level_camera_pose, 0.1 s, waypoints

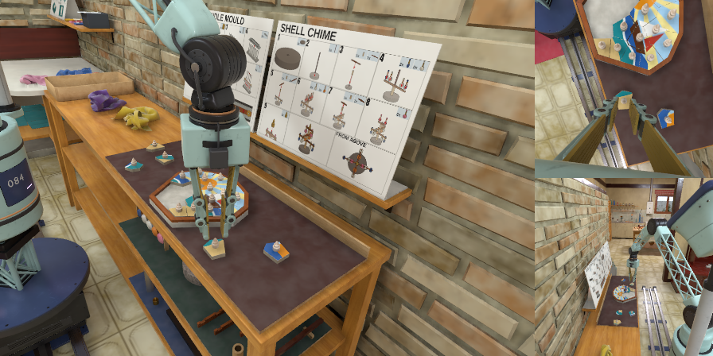R -83 442 582, 0 100 0, 96 0 27, 28. Base. Camera 522, 3 48 88, 100 -7 0
R479611396500600500596500527028 B500500500

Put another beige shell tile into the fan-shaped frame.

R479618396500600500596500527028
